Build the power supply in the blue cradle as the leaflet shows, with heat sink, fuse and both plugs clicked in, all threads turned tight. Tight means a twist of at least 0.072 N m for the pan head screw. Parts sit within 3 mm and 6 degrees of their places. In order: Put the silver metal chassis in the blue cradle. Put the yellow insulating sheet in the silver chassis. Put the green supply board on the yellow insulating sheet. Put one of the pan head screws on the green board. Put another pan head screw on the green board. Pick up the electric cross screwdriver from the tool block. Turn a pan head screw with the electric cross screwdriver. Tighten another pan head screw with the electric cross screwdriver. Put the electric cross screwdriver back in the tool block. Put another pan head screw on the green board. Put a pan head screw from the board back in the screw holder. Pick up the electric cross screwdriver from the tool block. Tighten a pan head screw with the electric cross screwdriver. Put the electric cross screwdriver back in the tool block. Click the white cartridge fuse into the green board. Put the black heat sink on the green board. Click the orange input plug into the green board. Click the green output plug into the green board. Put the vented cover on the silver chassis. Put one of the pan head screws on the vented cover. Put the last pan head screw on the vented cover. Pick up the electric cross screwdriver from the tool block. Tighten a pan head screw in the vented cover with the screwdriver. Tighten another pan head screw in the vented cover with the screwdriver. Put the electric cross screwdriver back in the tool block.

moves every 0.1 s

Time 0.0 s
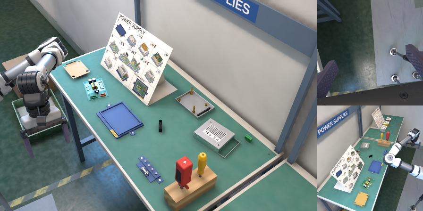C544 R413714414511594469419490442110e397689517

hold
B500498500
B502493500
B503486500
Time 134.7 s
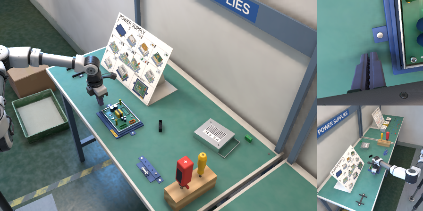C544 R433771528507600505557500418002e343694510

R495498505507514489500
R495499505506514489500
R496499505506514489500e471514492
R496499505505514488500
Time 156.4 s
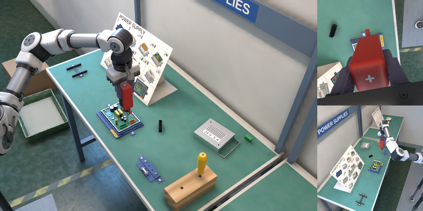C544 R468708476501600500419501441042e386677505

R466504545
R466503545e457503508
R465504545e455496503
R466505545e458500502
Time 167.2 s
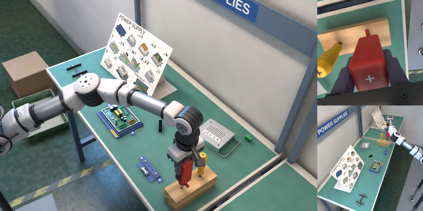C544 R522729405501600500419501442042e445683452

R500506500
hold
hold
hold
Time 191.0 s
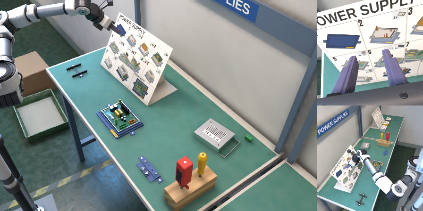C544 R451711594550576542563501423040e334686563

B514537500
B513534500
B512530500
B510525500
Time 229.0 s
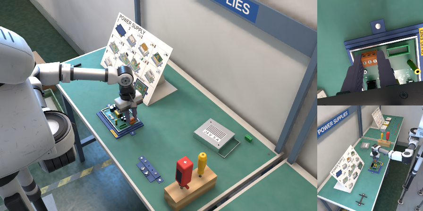C544 R472767497508599491418501443022e381692480

R500509499
R500511499499499501500
R500511499
R500510499
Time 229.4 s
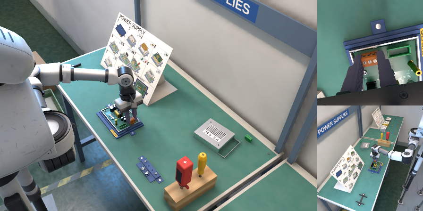C544 R472768497507599490418500443022e381693481

hold
R500508499
R500507499
R500505499
R500502499
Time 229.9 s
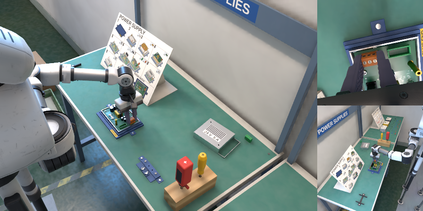C544 R472768497507599490418501443022e381692480

R500500499
R500499499500500500500
hold
R500499500
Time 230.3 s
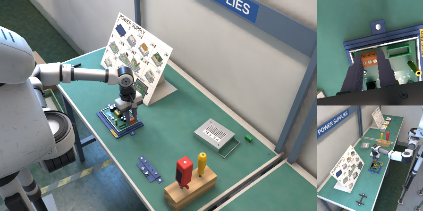C544 R472767497507599490418500443022e381692480

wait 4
R500498500
hold
hold
hold
R500499500500500500510
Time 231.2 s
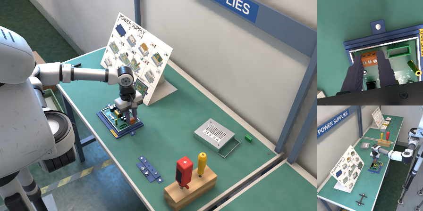C544 R472767497507599490418500443022e381692480

R500499500500500500507
hold
hold
R500497500
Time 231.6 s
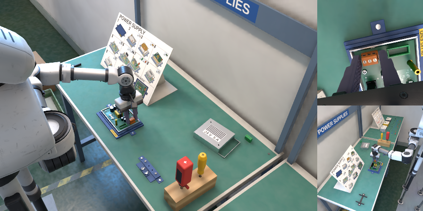C544 R472767497507599490418500443029e381692480

R500486500
R502475499500499500500
R510470497499496499500
R521472493498492498500
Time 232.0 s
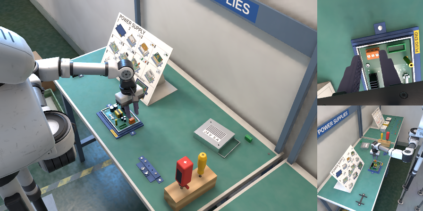C544 R475757496509599490420501440029e382688480

R536479489496488497500
R546488486495484496500
R551495485495482496500
R552499485496482495500
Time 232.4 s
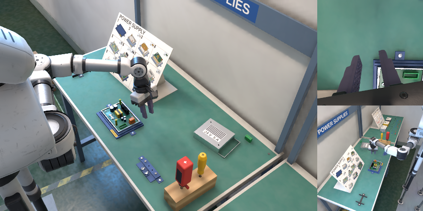C544 R493752490516598486436500423029e392687485

R551500485496482494500
R549501486496482494516
R547501487497482494500
R545501488497482494500
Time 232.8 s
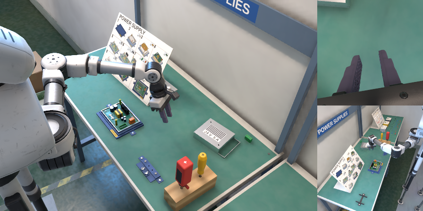C544 R513752485528595487458500409029e405688489

R544501488498482493500
R543500489498482493500
R543500489499482493500
R542500490499481493500
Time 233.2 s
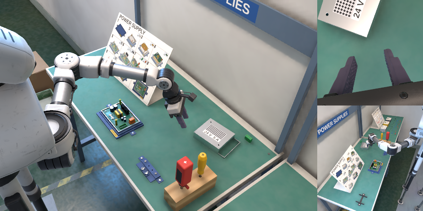C544 R531753480539592493482500402045e417689490

R543500490500481493500
R543500490500482493500
R544500489500482492500e535502498
R546500489501482492500e539503496
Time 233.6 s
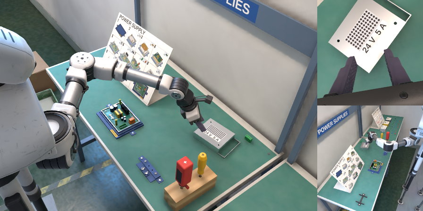C544 R549753476549587504509499400045e431688490

R548500489502482493500e543504494
R550499489502482493500e547504491
R551500489502482493500
R552502489503482493500
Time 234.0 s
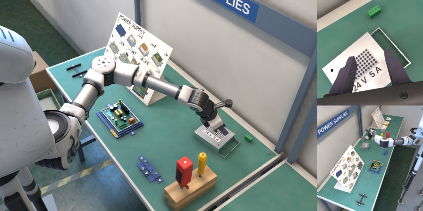C544 R570752471554582518533500406045e450690487

R553506491504483493500
R550511495504485494500
R539515501503490496500
R525516504502494498500
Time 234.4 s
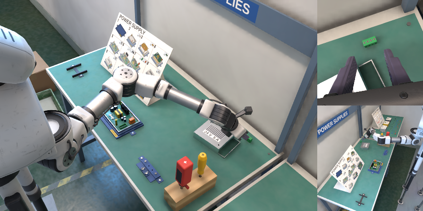C544 R589757469555578531550500413045e470695478

R512509504
R503504502
hold
hold
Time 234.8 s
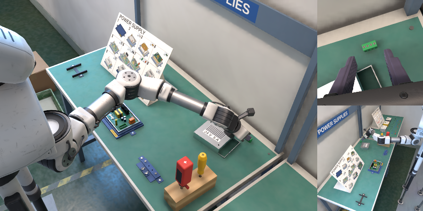C544 R590759470555577533551500414045e473697476

hold
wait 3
R508510505500494500500
R515519509500489500500
R517525510500490500500
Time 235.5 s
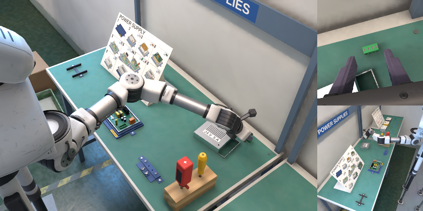C544 R593763472552577536557500418045e477700473

R514523510500495500500
R511517509500498500500
R508512507
hold
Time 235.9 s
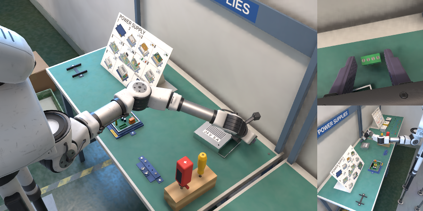C544 R598770475550578539561500421045e482705469

R501502501
hold
R500500500500500500460
R500500500500500500460
R500500500500500500460
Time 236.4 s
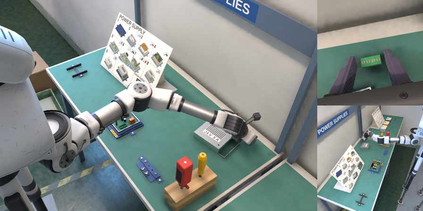C544 R598771476550577539561500421045e482705469

R500500500
R500500500500500500466
hold
R500499500
R500492500
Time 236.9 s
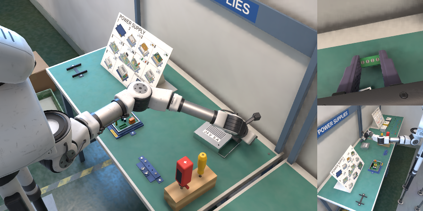C544 R598771476550577539561500421030e482705469

R500484500
R500479500
R500479500
R500487500
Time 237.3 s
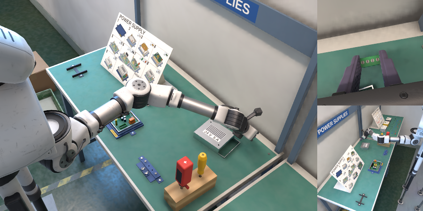C544 R598763476550577539561500421030e481701470

R500495500
hold
hold
R496487501500499500500
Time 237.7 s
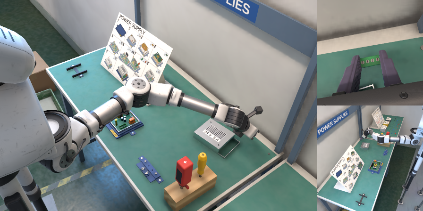C544 R598762476550578539561500421030e481701470

R490473502500497500500
R480461503500494500500e485473511
R471459504500491500500
R465458506500489500500
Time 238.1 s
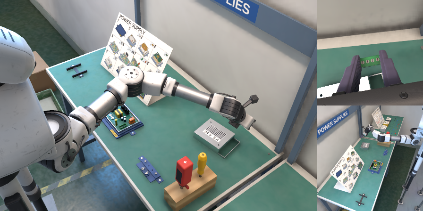C544 R589746477547577544568500427030e476692474

R461460506499489501500
R459462506499488501500
R458463506500487501500
R457465507500486501500
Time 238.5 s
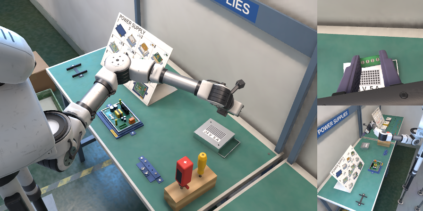C544 R572730479539577550580500439030e465681479

R455467507500486501500
R452470507500485500500
R450473507500483500500
R447477507500482501500
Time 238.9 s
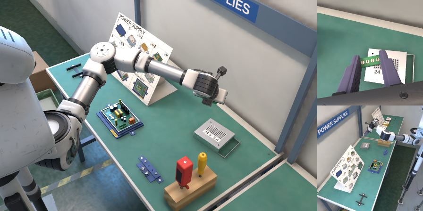C544 R553718482527577557591499458030e454672482

R446482507500481501500
R445487508500480501500
R446493507499480501500
R446499507499480501500
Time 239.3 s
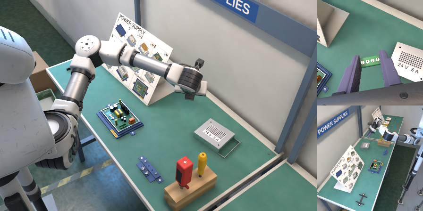C544 R531713485511578562599500484030e442666483

R446503506500480500500
R445509506500480500500
R445514506500480501500
R446519506500481501500
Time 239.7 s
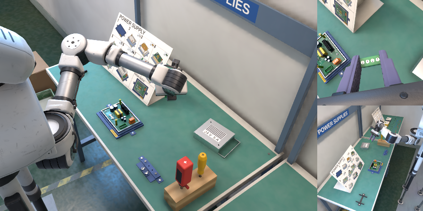C544 R508717487493577563599499511030e430666485

R448524506500482501500
R450528505499484500500e470501500
R452531505499485500500e471494497
R454533504500486500500e473499498
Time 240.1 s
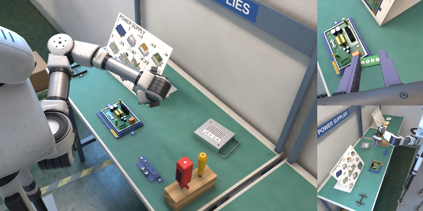C544 R488729489480578560594500533030e418666485

R456535504500487501500
R458538504499487501500
R459539504499488500500
R462540503500489500500
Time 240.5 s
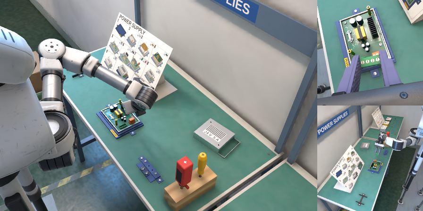C544 R471745491469578555587500549030e408671485

R467541503500490500500
R477538502500493500500
R486531501500496500500
R494517500
